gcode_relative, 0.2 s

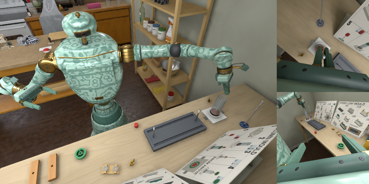R 350 -213 260, 39 88 -27, 92 -38 11, 110. L 456 736 213, 31 27 -91, 66 -75 1, 7. Base. Camera 944 164 770, -72 12 -68, 19 98 -3

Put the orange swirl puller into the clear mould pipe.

T2 G91 G1 X0.2 Y-0.8 Z-19.0 A0.0 B0.0 C0.0 S0.0
